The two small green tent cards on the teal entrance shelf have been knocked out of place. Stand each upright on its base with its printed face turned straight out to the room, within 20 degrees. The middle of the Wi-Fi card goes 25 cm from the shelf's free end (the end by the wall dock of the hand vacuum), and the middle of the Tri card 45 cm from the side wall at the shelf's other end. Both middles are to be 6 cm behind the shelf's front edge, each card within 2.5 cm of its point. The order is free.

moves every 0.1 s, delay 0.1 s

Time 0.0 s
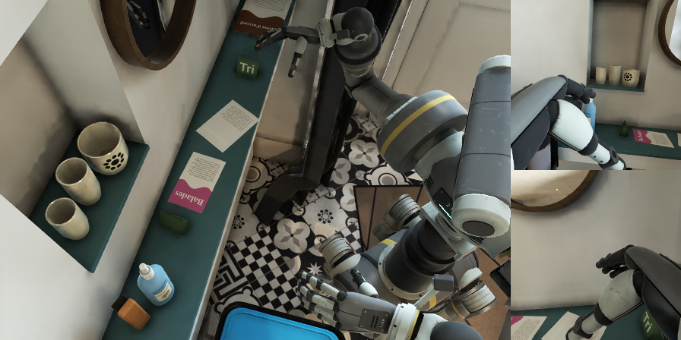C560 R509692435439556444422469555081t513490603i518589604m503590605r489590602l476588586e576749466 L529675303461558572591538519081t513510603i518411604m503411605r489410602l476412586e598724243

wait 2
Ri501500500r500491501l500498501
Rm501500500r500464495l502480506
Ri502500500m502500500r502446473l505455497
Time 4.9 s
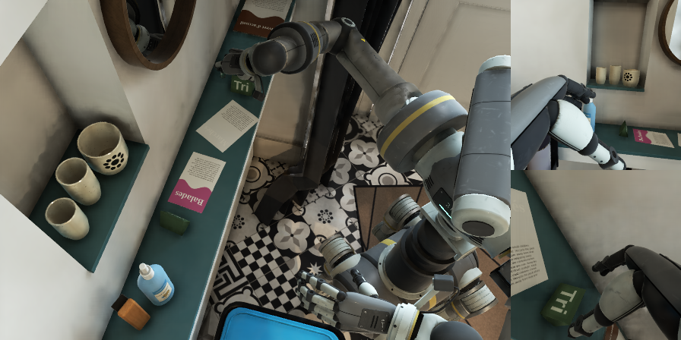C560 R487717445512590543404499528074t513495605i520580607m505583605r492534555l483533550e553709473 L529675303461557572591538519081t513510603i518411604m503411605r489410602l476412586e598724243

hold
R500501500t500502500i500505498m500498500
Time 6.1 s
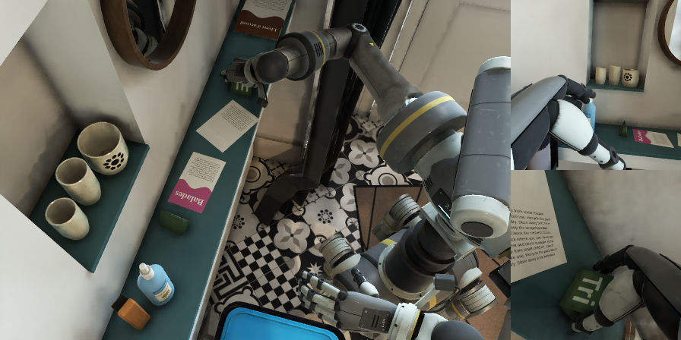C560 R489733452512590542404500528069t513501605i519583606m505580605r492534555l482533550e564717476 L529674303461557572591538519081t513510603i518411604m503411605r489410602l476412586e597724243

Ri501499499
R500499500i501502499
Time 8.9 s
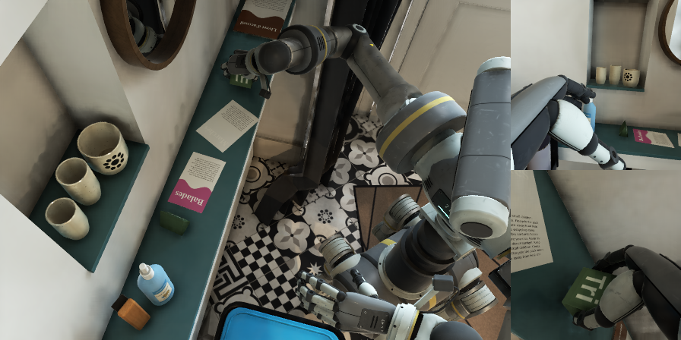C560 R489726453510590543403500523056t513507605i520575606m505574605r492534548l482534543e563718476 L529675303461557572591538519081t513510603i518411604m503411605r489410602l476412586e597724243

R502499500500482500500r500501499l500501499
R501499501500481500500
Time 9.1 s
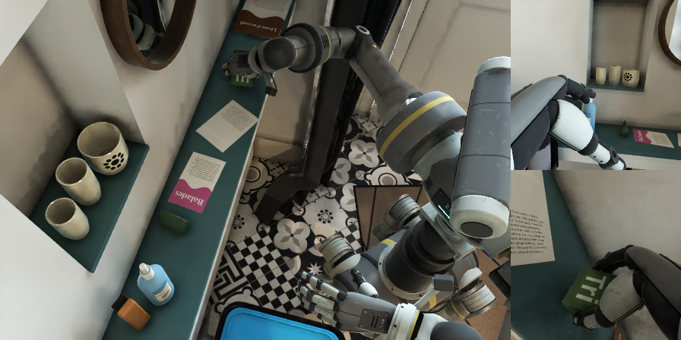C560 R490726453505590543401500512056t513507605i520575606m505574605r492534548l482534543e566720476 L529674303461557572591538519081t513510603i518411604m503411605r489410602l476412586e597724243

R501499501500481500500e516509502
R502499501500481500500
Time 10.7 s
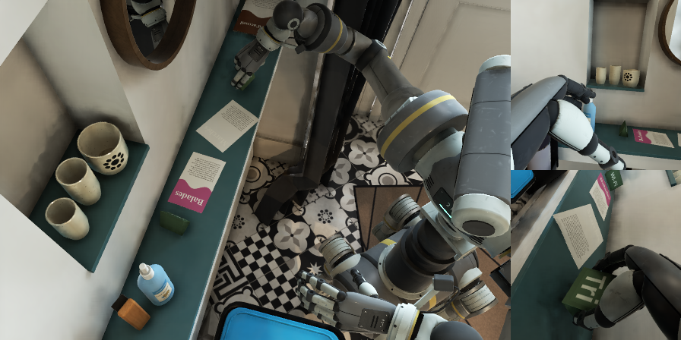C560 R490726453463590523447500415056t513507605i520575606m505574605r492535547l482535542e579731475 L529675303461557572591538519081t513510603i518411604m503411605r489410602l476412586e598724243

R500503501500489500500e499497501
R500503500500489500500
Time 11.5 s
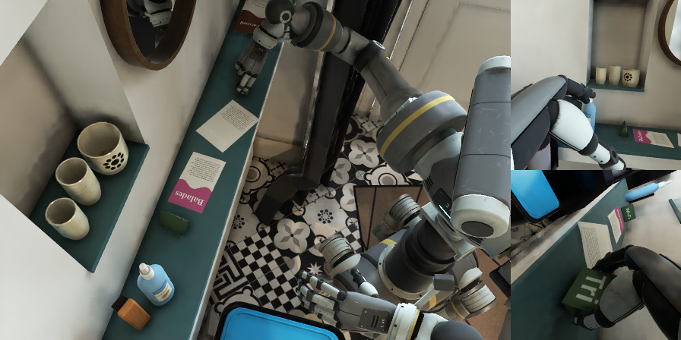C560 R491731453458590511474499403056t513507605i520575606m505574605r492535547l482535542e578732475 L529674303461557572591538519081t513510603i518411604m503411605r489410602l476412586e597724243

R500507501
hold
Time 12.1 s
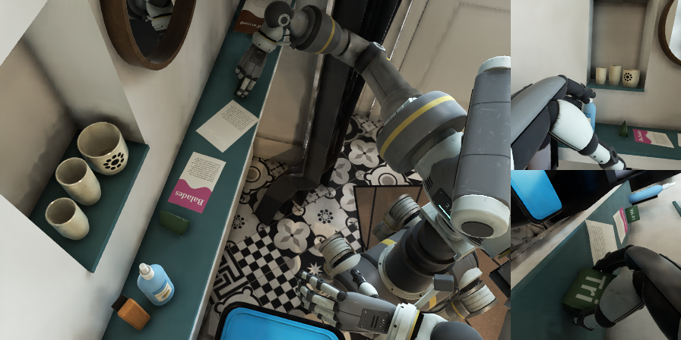C560 R491734454457590510476500403056t513507605i520575606m505574605r492535547l482535542e579733475 L529674303461557572591538519081t513510603i518411604m503411605r489410602l476412586e597724243

Rt500499500i500501500m500501500
hold
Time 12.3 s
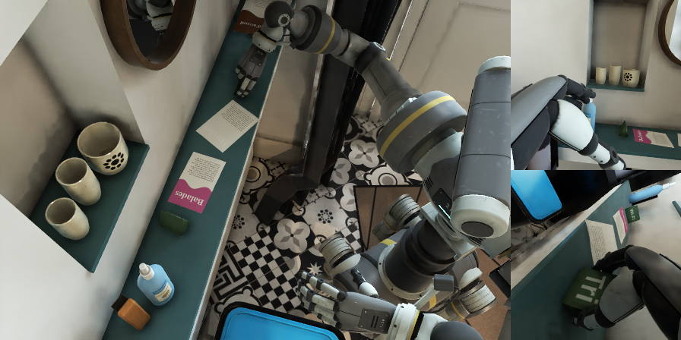C560 R491734454457590510476500403057t513506605i520575606m505575605r492535547l482535542e579733475 L529674303461557572591538519081t513510603i518411604m503411605r489410602l476412586e597724243

Rt500499500i500502500m500501500
Rm500501500
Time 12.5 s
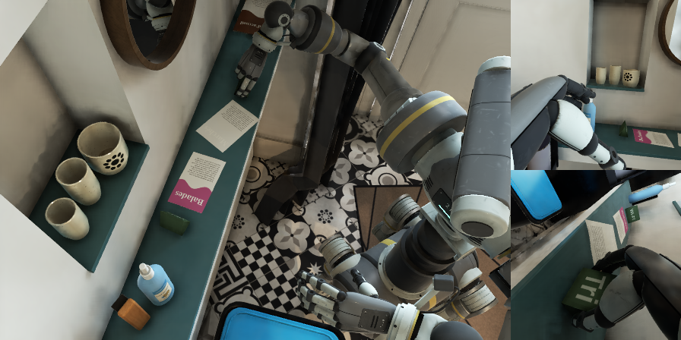C560 R491734454457590510476500403059t513505605i520576606m505576605r492535547l482535542e579733475 L529675303461557572591538519081t513510603i518411604m503411605r489410602l476412586e597724243

Rt500497500i500503500m500503500
Rt500498500i500501500
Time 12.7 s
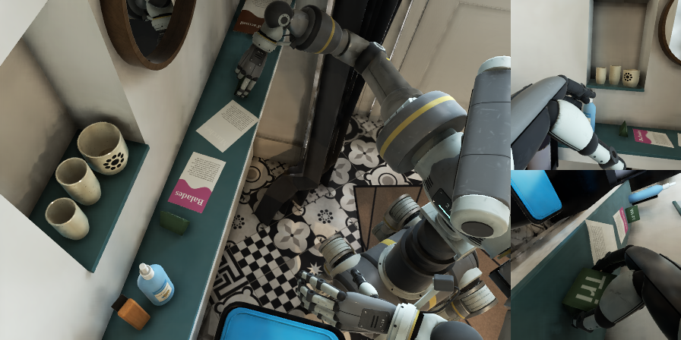C560 R491734454457590510476500403060t513504605i520577606m505576605r492535547l482535542e579733475 L529675303461557572591538519081t513510603i518411604m503411605r489410602l476412586e597724243

Rt500497500r500500501l500500501
Rr500499505l500499502
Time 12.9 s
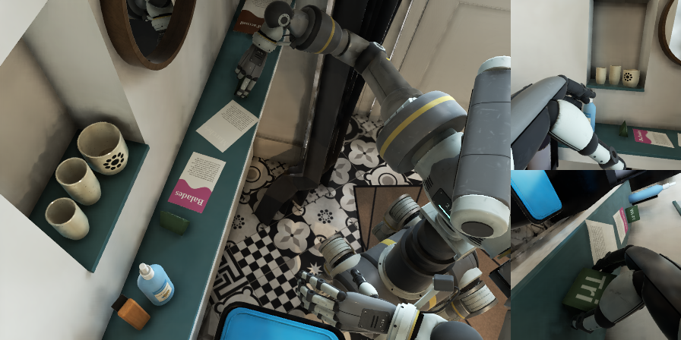C560 R491734454457590510476500403063t513503605i520579606m505578605r492535547l482535542e579733475 L529675303461557572591538519081t513510603i518411604m503411605r489410602l476412586e597724243

R502498499t500495500i500503500m500503500r500499504l501498505
R506493498t499494500i500505500m500505500l500499503
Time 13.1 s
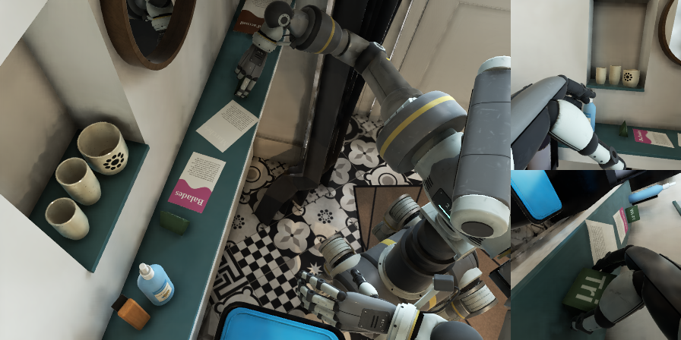C560 R491734454457590510476500403065t513501605i520578606m505579605r492535548l482535543e579733475 L529674303461557572591538519081t513510603i518411604m503411605r489410602l476412586e597724243

R511486497r500500502
R515479496l500500501
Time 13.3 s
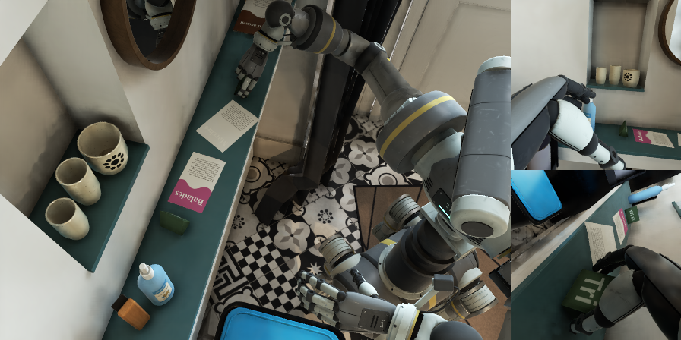C560 R492733453457590510476500403071t513498605i520581606m505581605r492534551l482533546e579733475 L529675303461558572591538519081t513510603i518411604m503411605r489410602l476412586e597724243

R518475496l500500502
R518475496r500500503l501499503
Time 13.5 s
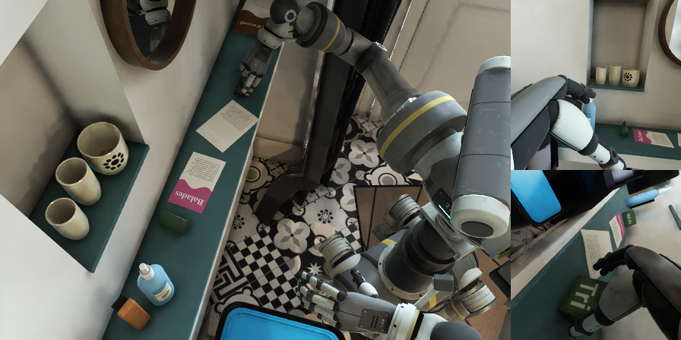C560 R495728452457590510476500403075t512495605i520583606m505583605r492534552l482534546e579732475 L529674303461557572591538519081t513510603i518411604m503411605r489410602l476412586e597724243

R515479496l501499503e502495502
R511485497
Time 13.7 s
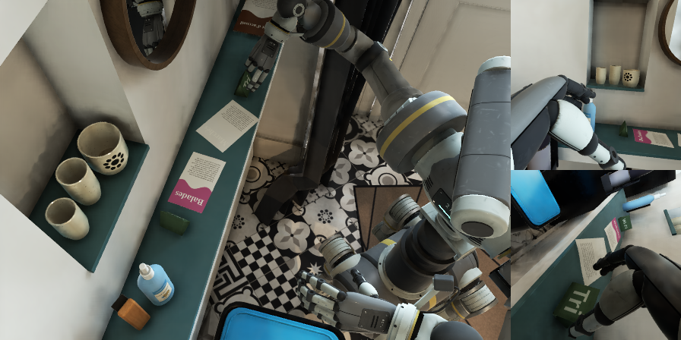C560 R499723451457590510476500403076t512495605i520583606m505583605r492534553l482533548e579732475 L529674303461557572591538519081t513510603i518411604m503411605r489410602l476412586e597724243

R507492498l500500501
hold
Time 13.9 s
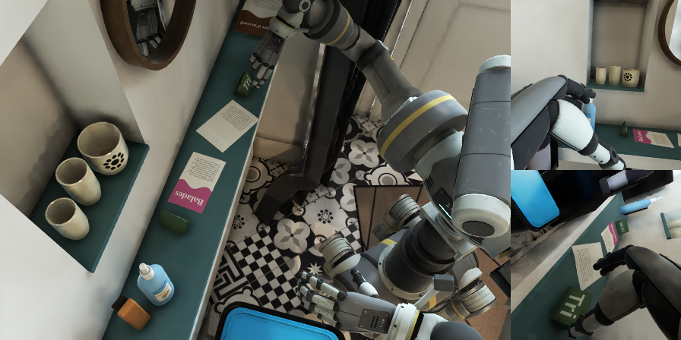C560 R501719451457590510476500403076t512495605i520583606m505584605r492534555l482532550e580731476 L529674303461557572591538519081t513510603i518411604m503411605r489410602l476412586e598724243

R500499500
hold
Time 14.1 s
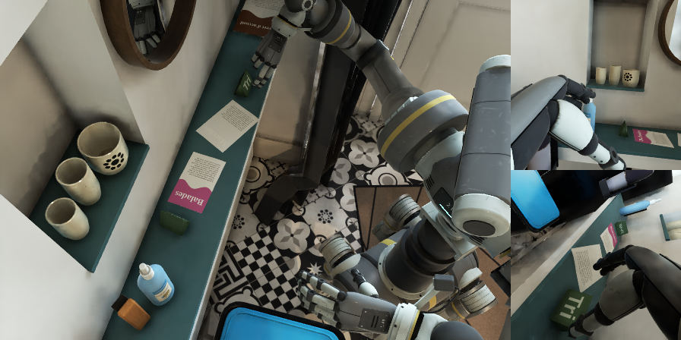C560 R502719451457590510476500403076t512495605i520583606m505584605r492534555l482533550e580731476 L529675303461557572591538519081t513510603i518411604m503411605r489410602l476412586e598724243

hold
hold
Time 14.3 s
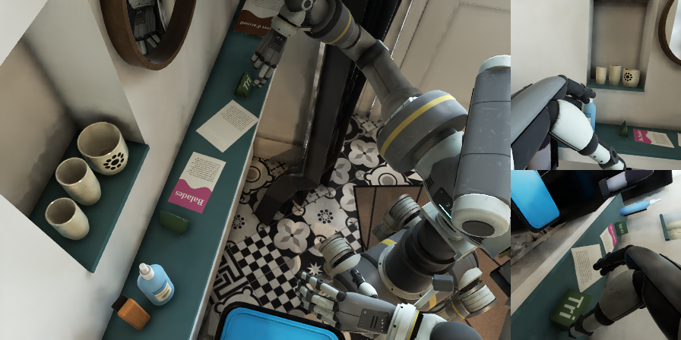C560 R502718451457590510476500403076t512495605i520583606m505584605r492534555l482533550e580731476 L529675303461557572591538519081t513510603i518411604m503411605r489410602l476412586e598724243

R493502493498499501500t500501500m500498500
R486504484496498502500t500504500i500496500m500495500
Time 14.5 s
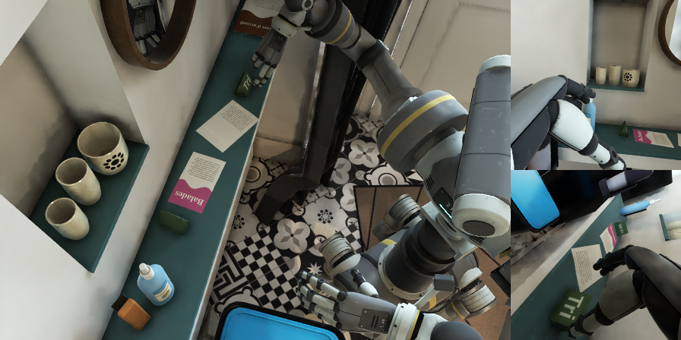C560 R502718451457590510476499403076t512495605i520583606m505584605r492534555l482533550e580731476 L529674303461557572591538519081t513510603i518411604m503411605r489410602l476412586e598724243

R478505473492497504500t500508500i500493500m500491500
R473505464489496505500t500510500i500490500m500490500
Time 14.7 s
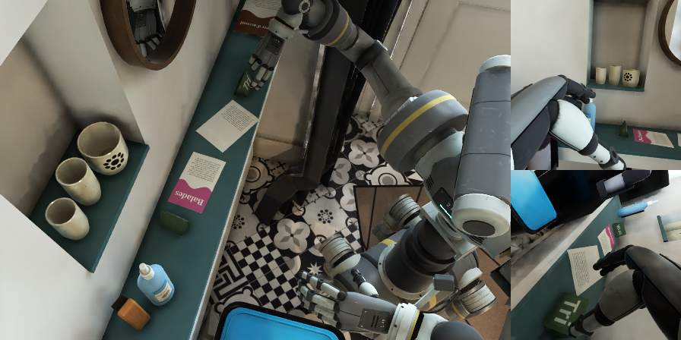C560 R499719447456590507477496403073t512497605i520582606m505582605r492534555l482533550e578731475 L529674303461557572591538519081t513510603i518411604m503411605r489410602l476412586e598724243

R471505458488496506500t500508499i500492499m500495500e485501497
R471504455487496506500t500503499i500497499m500496500e486499498
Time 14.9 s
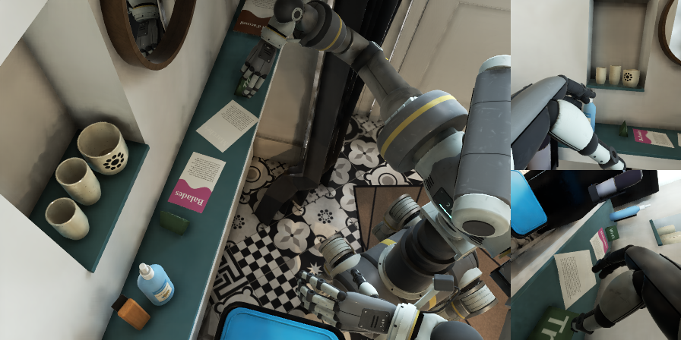C560 R494720440453588499480488403061t512503605i520576606m505575605r492534555l482533550e575732475 L529675303461558572591538519081t513510603i518411604m503411605r489410602l476412586e598724243

R472503453486497505500t500499500i500501500m500499500
R473502452485497505500t500505500i500498500m500495500l500500499
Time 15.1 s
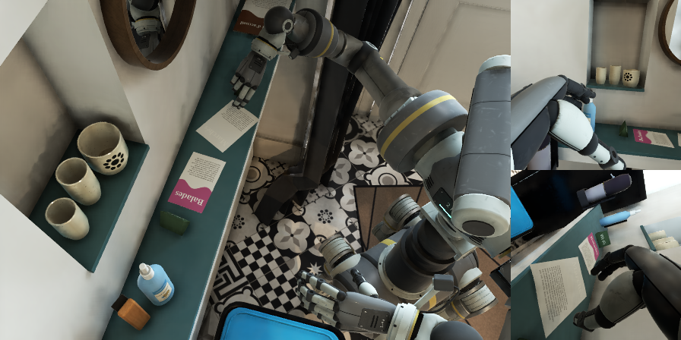C560 R487721430449586489484478404053t512507604i520572605m505573605r492534555l482533550e572731474 L529675303461558572591538519081t513510603i518411604m503411605r489410602l476412586e598724243

R475499451485498505500t500502500i500498500m500499500l500501500
R478497450485498504500i500498500l501500500
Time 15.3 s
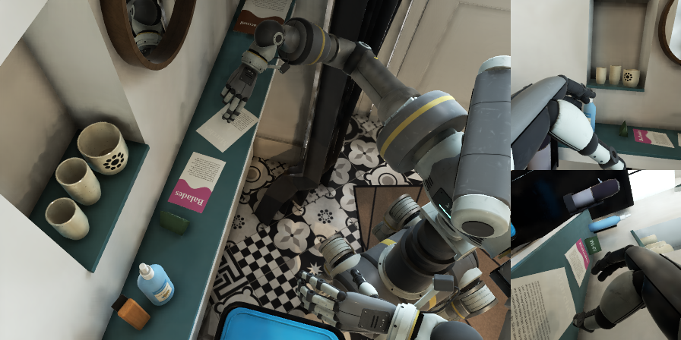C560 R481721419447582479486467406054t512506604i520573605m505571605r492534555l482533550e568731473 L529675303461558572591538519081t513510603i518411604m503411605r489410602l476412586e598724243

R480496449484498503500t500499500l500500501e479491496
R480495449484499503500e477485496
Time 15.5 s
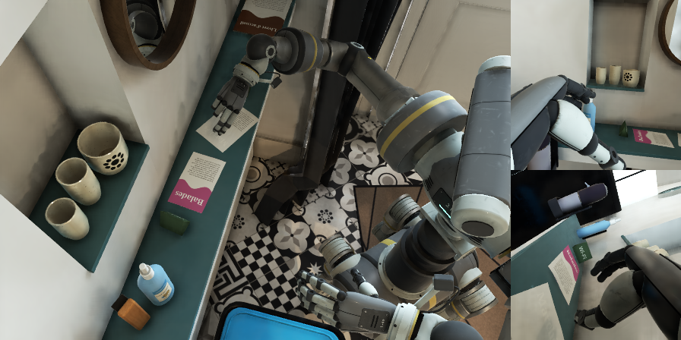C560 R476721408445578470489457410050t512509604i520571605m505571605r492534555l482533550e563730472 L529674303461558572591538519081t513510603i518411604m503411605r489410602l476412586e598724243

R481493449484500502500
R483491448484500501500
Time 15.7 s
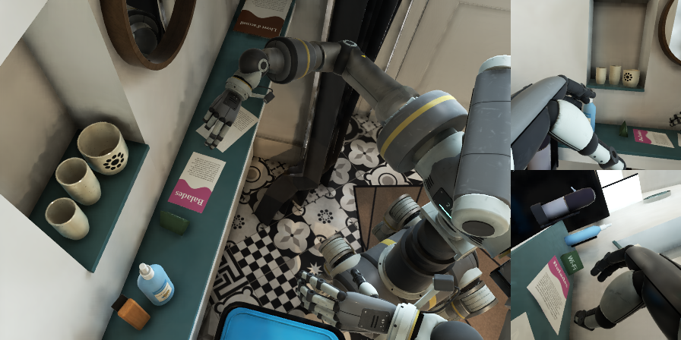C560 R472719396444573460490447416051t512508604i520571605m505571605r492534555l482533550e558727471 L529674303461558572591538519081t513510603i518411604m503411605r489410602l476412586e598724243

R485488447483500501500
R486487450483501500500
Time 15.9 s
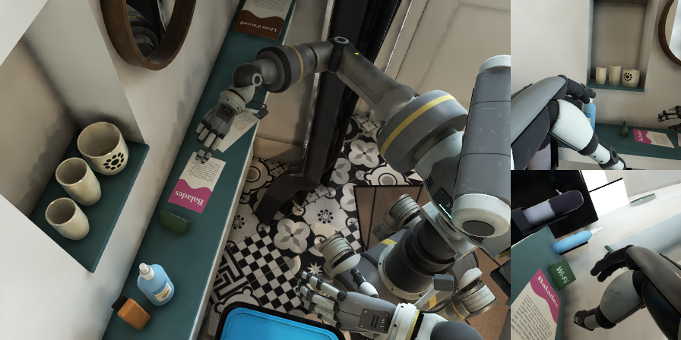C560 R468717385444568452491437423051t512508604i520571605m505571605r492534555l482533551e552723470 L529675303461558572591538519081t513510603i518411604m503411605r489410602l476412586e598724243

R490490465488501499500
R494493481493501499500
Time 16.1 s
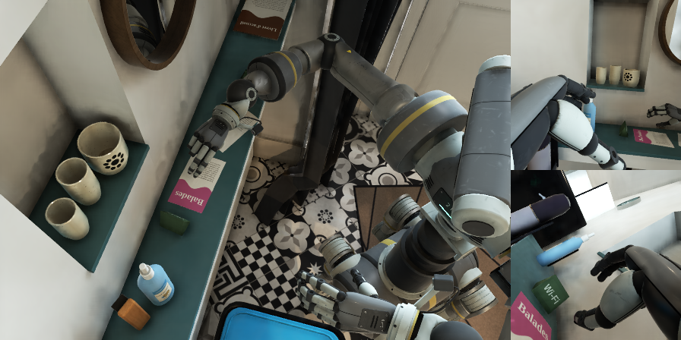C560 R465715374444561444490428431051t512508604i520571605m505571605r492534555l482533551e546717468 L529675303461558572591538519081t513510603i518411604m503411605r489410602l476412586e598724243

R496494488495501500500
R496495489495501500500
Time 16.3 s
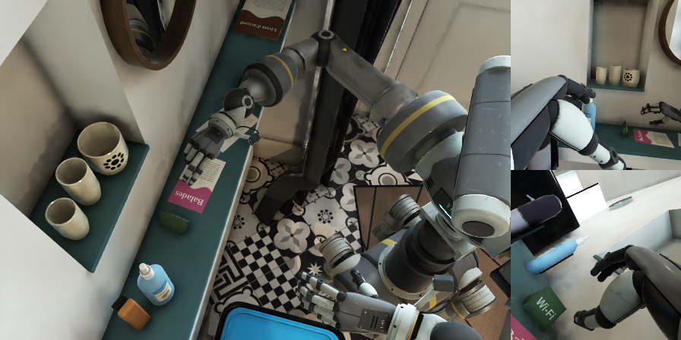C560 R464713369444559441489425435051t512508604i520571605m505571605r492534555l482533551e543714466 L529675303461558572591538519081t513510603i518411604m503411605r489410602l476412586e598724243

R495495489496501499500
R495495489496501499500
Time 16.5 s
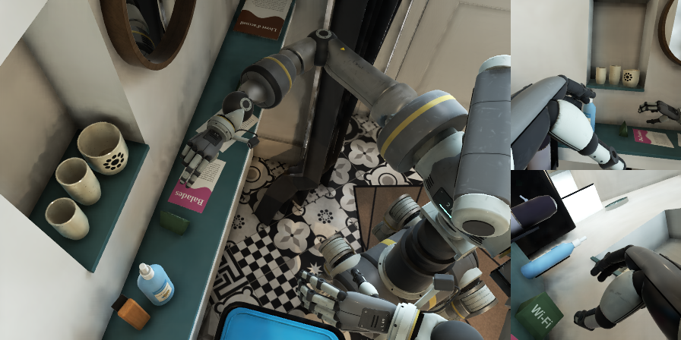C560 R463712367444557440488423438051t512508604i520571605m505571605r492534555l482533551e541713465 L529674303461558572591538519081t513510603i518411604m503411605r489410602l476412586e598724243

R496495490496501500500
R496496489496501499500
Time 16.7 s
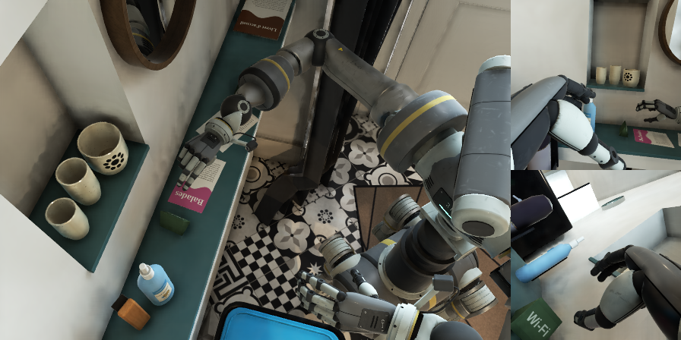C560 R462711364444556439487421440051t512508604i520571605m505571605r492534555l482533551e539711464 L529675303461558572591538519081t513510603i518411604m503411605r489410602l476412586e598724243

R496496488497500498500
R497497490499499498500
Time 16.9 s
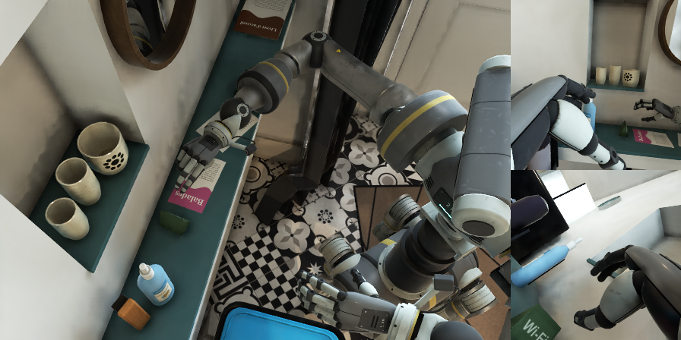C560 R461710362444554437486419443051t512508604i520571605m505571605r492534555l482533551e537712463 L529674303461558572591538519081t513510603i518411604m503411605r489410602l476412586e598724243

R497499493501499498500
R496500495502500497500
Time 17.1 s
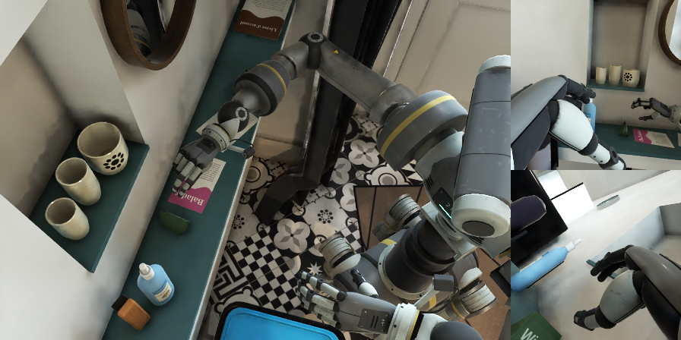C560 R460709360445554437485419443051t512508604i520571605m505571605r492534555l482533551e535711461 L529675303461557572591538519081t513510603i518411604m503411605r489410602l476412586e598724243

R496499494502500497500
R496499494501500497500e494489496
